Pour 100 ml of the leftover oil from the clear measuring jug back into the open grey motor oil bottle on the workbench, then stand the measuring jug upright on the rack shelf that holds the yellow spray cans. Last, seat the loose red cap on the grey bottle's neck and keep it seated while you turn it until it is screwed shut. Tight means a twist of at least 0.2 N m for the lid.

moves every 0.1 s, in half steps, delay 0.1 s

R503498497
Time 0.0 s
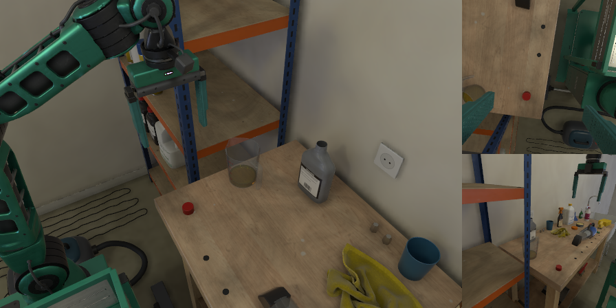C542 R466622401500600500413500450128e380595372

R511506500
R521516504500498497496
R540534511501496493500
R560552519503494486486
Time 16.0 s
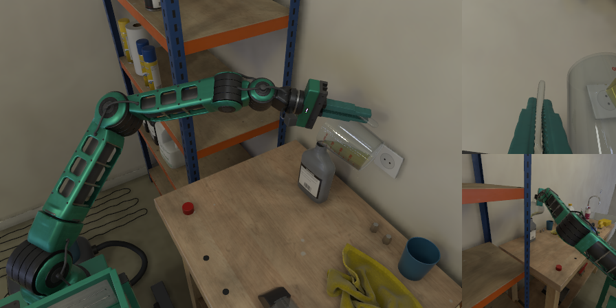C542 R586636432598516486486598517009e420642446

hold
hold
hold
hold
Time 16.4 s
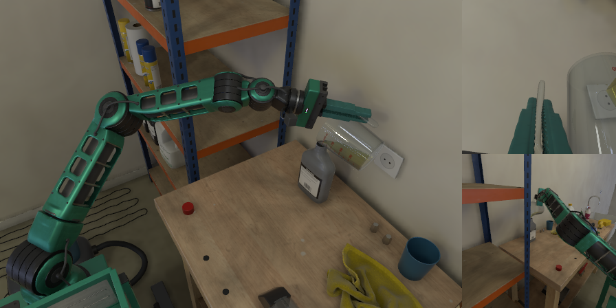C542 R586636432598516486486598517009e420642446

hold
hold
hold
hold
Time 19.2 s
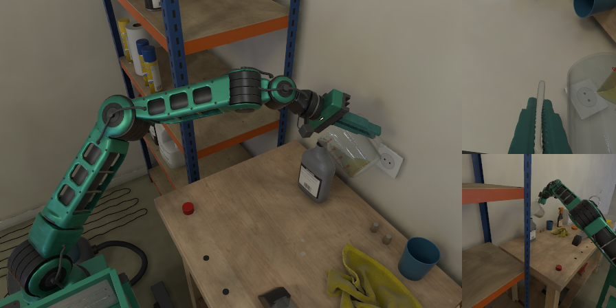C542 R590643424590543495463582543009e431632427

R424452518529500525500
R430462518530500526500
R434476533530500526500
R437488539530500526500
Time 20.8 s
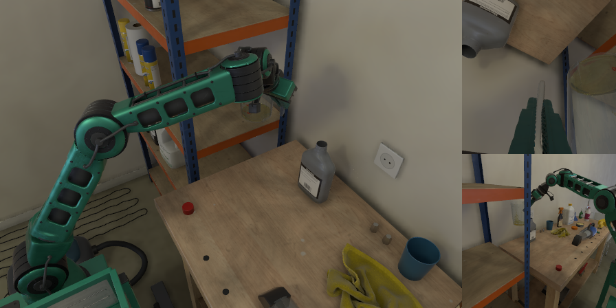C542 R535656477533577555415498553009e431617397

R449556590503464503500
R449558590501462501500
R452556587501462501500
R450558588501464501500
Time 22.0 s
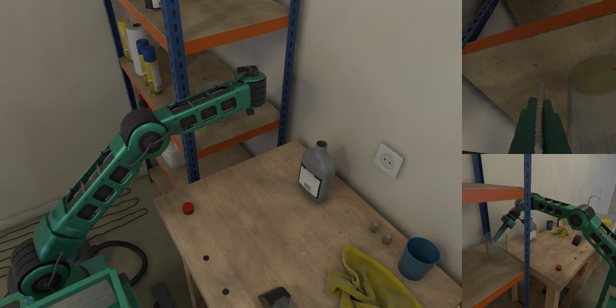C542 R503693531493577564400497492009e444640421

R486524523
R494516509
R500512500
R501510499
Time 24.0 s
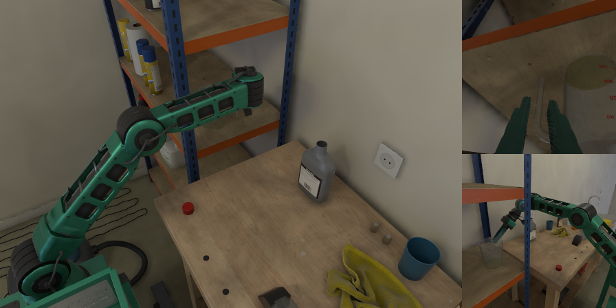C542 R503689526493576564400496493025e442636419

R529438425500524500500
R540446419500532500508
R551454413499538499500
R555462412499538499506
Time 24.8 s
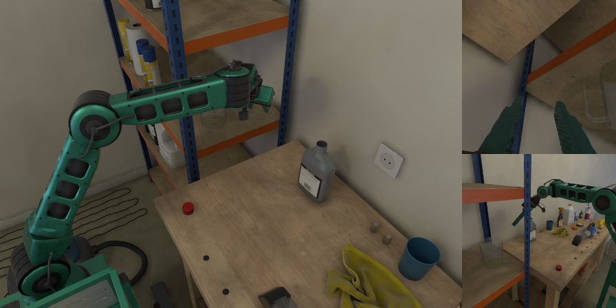C542 R524669488526577559410497543046e423613402

R568474401499540499500
R565476404499538499506
R568480404499540499500
R569482409499540499500
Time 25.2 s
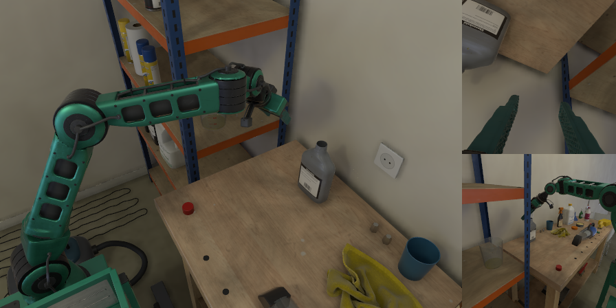C542 R538664468542577548426498568059e419610399

R567488417499540499500
R565496424499538499500
R564504437499538499500
R559512451499536499500
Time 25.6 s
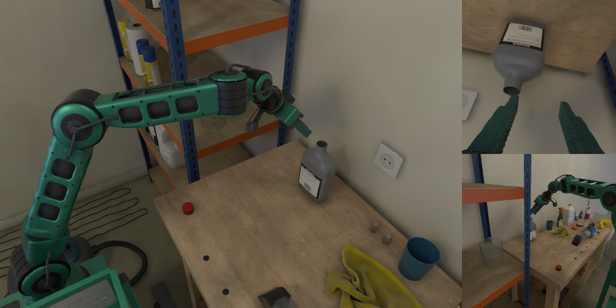C542 R552663452554577534448499586059e421611399

R543514473499528499500
R527512487499516499500
R515508496499508499500
R507500496
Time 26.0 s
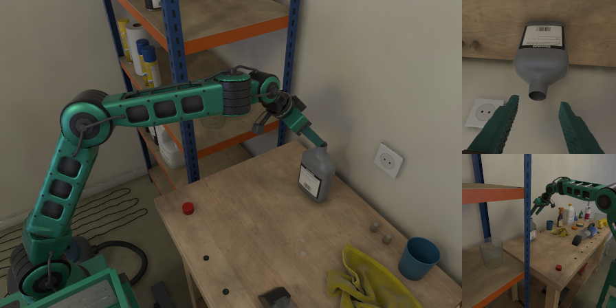C542 R558666448559577526460500592059e422613402

hold
hold
hold
hold
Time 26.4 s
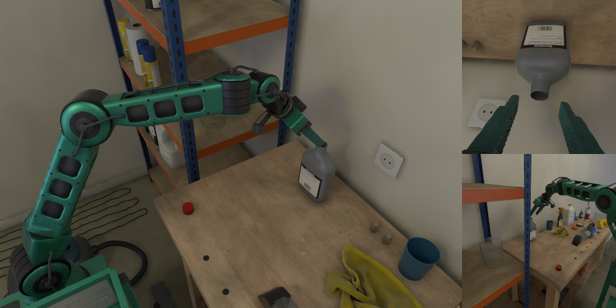C542 R558666448559577525461500592059e422613403

R509508503
R517518505500500500495
R527532510
R533540512
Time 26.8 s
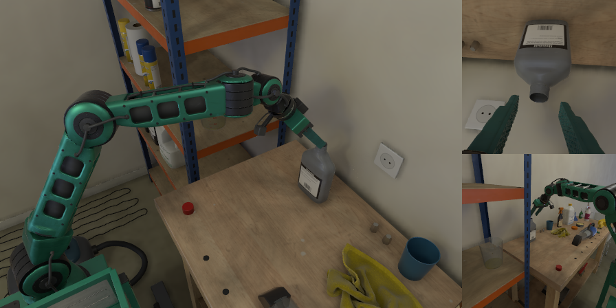C542 R561669449559577525461500592059e425615404

R534540514
R528530508500500500496
R520520505
R513514504
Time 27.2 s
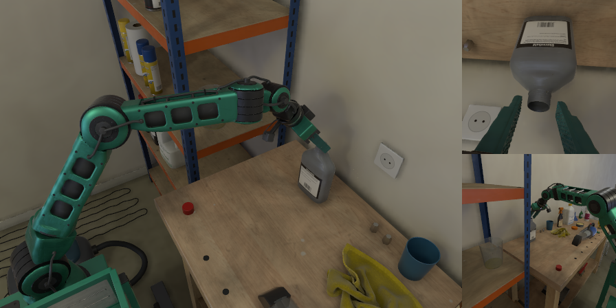C542 R566677452559577525461500592050e430619406

R507506501
hold
hold
R503498497501500501495
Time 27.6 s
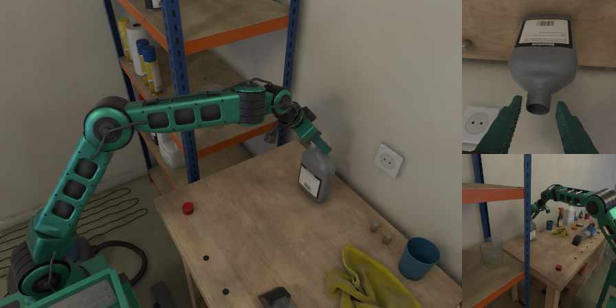C542 R567677452559577525461500592050e431620407

hold
R503500497
R501500499500500500495
hold
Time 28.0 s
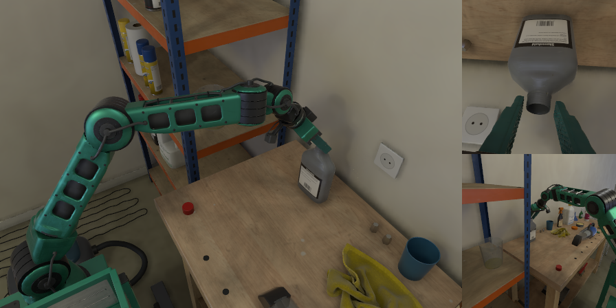C542 R567677452559577525461500592040e431620406

R501498499500500500495
hold
R503500500500500500495
hold
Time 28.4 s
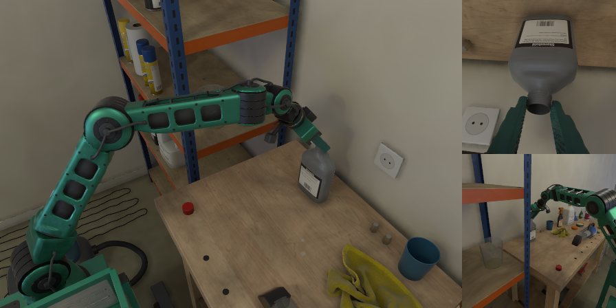C542 R567677452559577525461500592033e431620406

hold
hold
R501500499500500500495
hold
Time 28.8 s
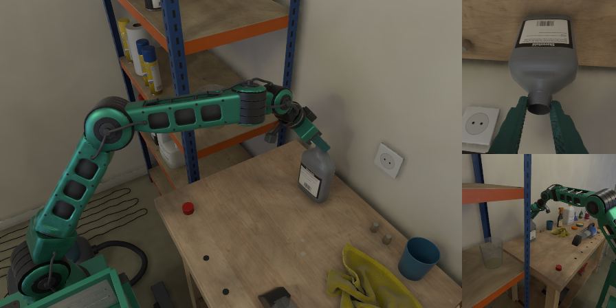C542 R567677452559577525461500592033e431620406

hold
hold
R501496499
R500492497
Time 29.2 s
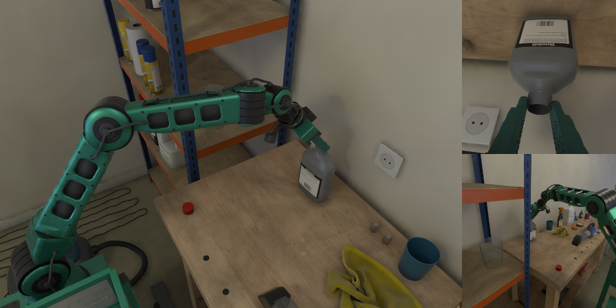C542 R567677452559577525461500592033e431620406

R494484494
R486478489
R469478483
R453482479e435466515
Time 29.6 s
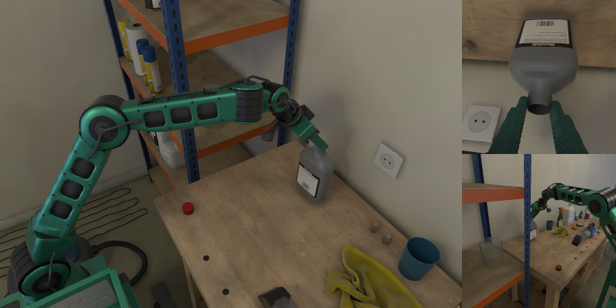C542 R563674450559577525461500592033e427617405

R440488475
R435494470
R432496467
R432498470
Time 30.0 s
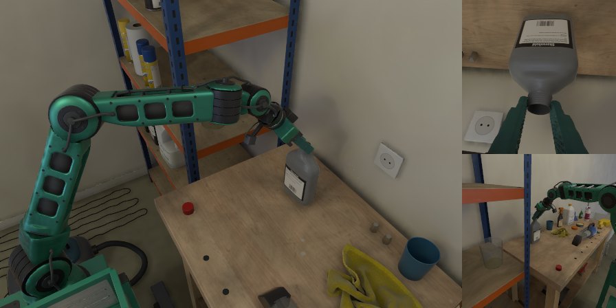C542 R550673445559576525461500592033e412608403

R435502473
R444506474
R454508478
R464510482
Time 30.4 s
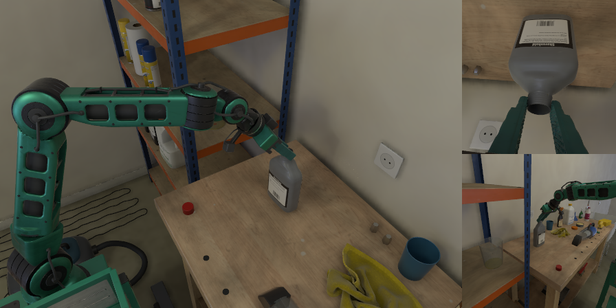C542 R537674439559576525461500592033e400602398

R479514490
R491512494
R499508496
R501504496
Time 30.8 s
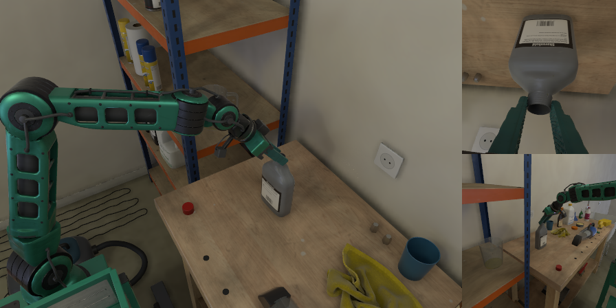C542 R533677438559577525461500592033e397601396

hold
hold
hold
R503500500500500500523
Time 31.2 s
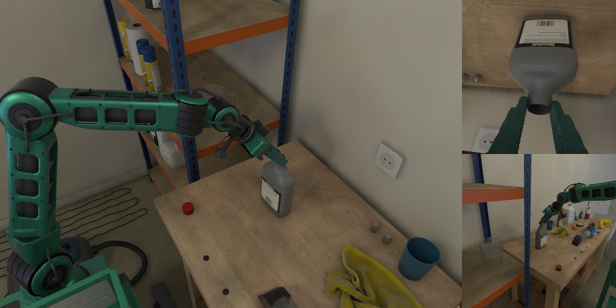C542 R533677438559577525461500592033e397601396

hold
hold
hold
hold
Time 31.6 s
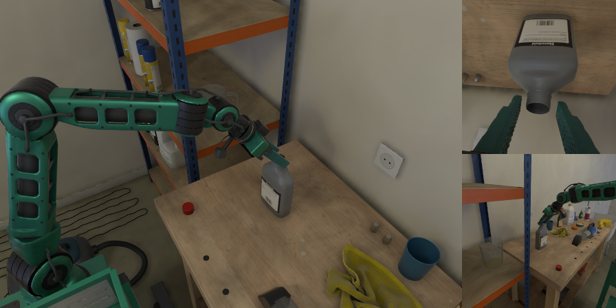C542 R533677438559577525461500592056e397601396

hold
R499494496
R491486492
R477472489500496500500
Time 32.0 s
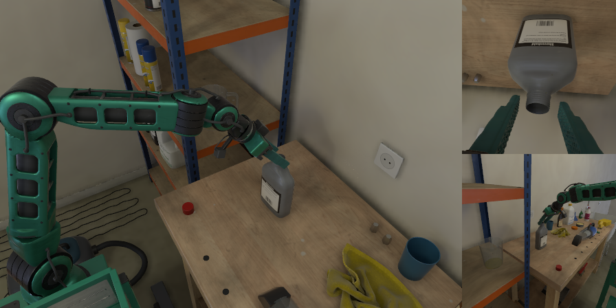C542 R532676437559577525461500592056e396601395

R457458486499490504500
R438464484496478510500
R421486487492462514500
R412510493488450519504
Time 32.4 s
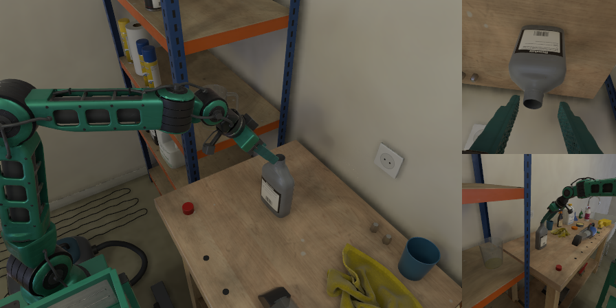C542 R522670435553580530451500587056e391598388

R414528500485444521500
R417540503482442521506
R421544501479442519500
R422546500479442516500
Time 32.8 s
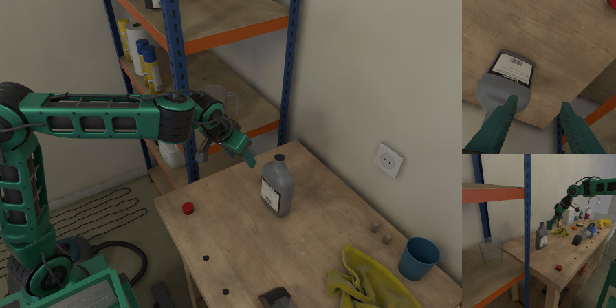C542 R503676435528589535421501561062e391597384

R425550497478440514500
R428550497476440513505
R429550498475442509500
R431550497476442505500
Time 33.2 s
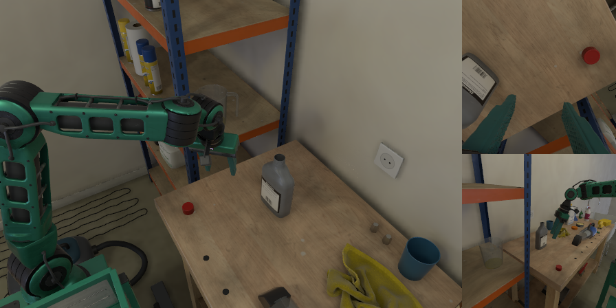C542 R487686434507596527402501522067e394598387

R429552495476442502500
R433556494477442500503
R433560497477442497500e453494505
R436564497479442496500e456494499
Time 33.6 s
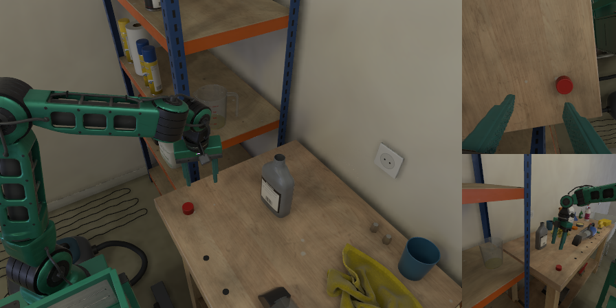C542 R472698433498599511402501479070e388598390

R441570498483444495500
R456564499489456494500
R473550499494470497500
R489528497499484499500
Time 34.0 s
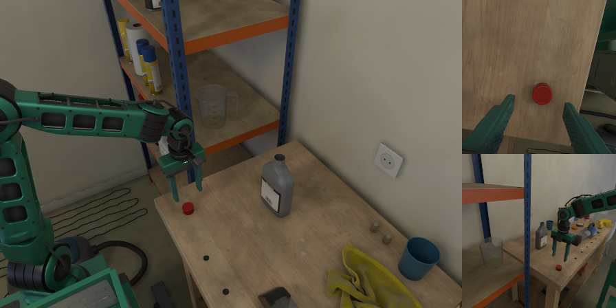C542 R460713433500600500417500444070e381597389

R499512499
hold
hold
hold
